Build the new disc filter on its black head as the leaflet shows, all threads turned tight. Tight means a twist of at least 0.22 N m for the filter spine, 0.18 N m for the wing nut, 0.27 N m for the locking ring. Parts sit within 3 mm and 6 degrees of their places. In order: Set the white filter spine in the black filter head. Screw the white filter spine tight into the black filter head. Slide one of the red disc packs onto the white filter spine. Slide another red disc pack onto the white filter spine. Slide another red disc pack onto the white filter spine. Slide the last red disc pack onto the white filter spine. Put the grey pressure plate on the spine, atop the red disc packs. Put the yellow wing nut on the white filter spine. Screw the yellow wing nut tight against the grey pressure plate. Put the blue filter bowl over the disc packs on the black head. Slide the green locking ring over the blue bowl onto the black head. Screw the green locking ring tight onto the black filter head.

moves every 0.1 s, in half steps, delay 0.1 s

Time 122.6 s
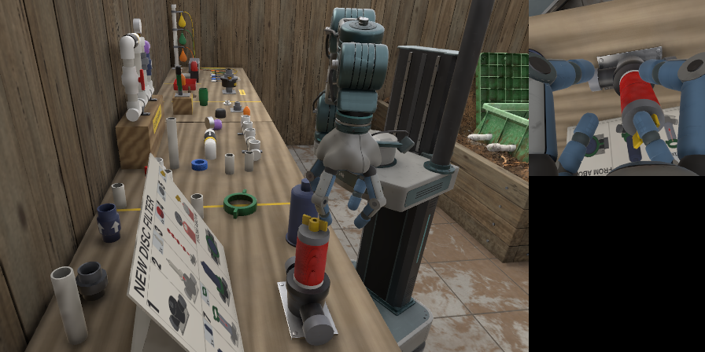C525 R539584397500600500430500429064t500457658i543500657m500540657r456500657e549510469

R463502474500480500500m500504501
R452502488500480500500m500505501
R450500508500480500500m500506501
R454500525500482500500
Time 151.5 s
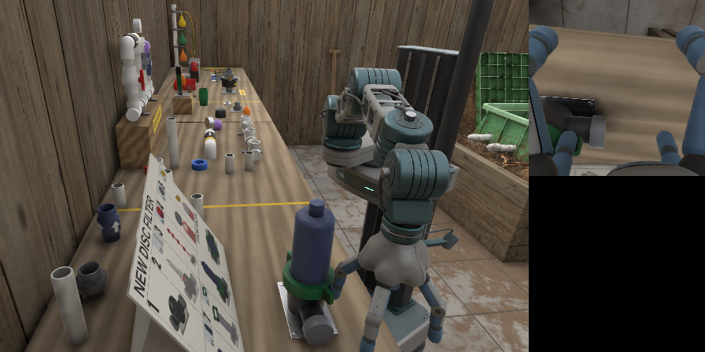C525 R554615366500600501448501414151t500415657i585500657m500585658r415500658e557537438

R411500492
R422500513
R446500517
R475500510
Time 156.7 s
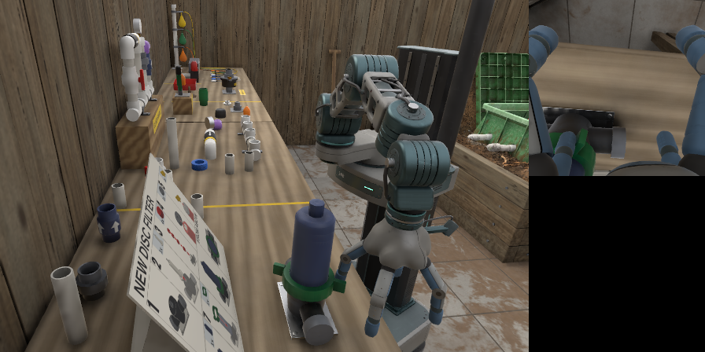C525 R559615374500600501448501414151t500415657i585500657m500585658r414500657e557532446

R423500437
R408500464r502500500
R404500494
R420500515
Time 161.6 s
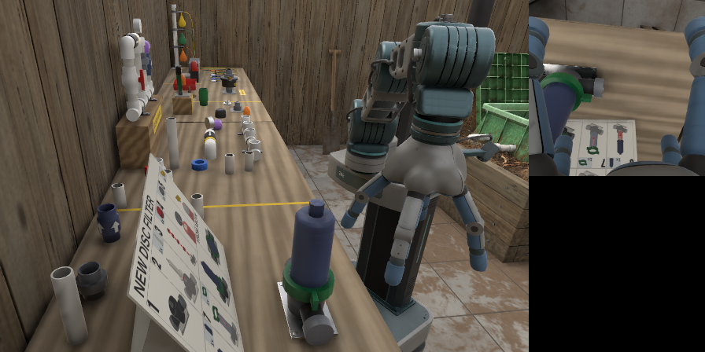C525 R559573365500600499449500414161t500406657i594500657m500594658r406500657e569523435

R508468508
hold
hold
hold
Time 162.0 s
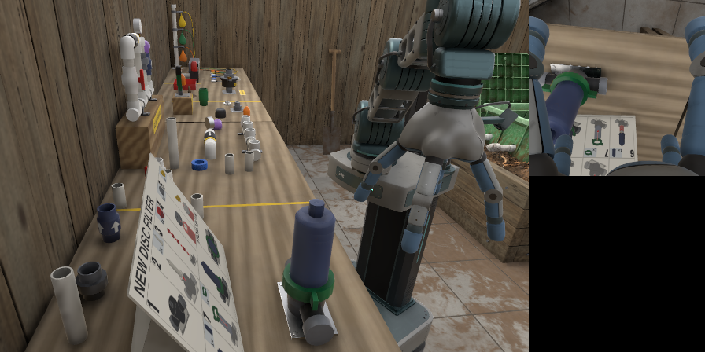C525 R562565367500600500449500414161t500406657i594500657m500594658r407500657e571523435

hold
hold
hold
hold
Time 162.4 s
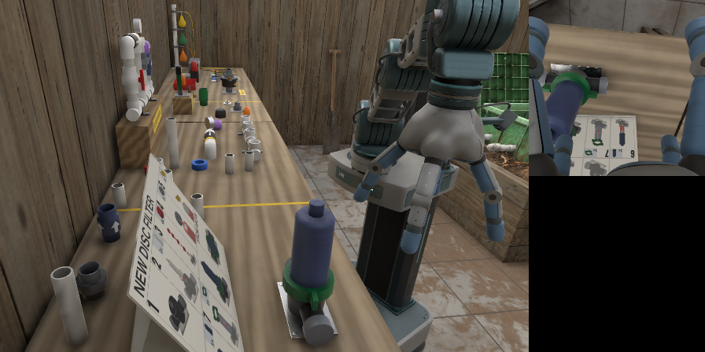C525 R562565367500600500449500414161t500406657i594500657m500594658r407500657e571523435

hold
hold
hold
hold
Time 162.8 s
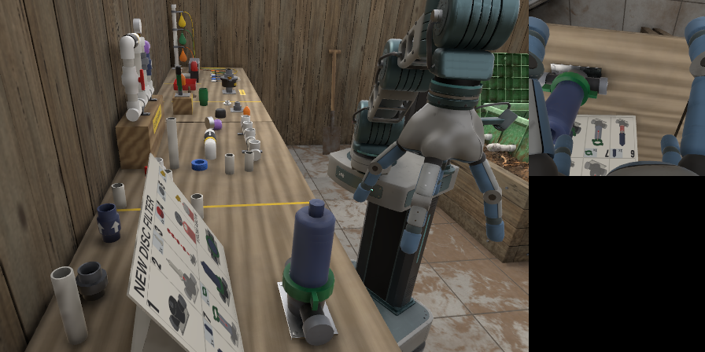C525 R561565367500600500449500414161t500406657i594500657m500594658r407500657e571523435

done
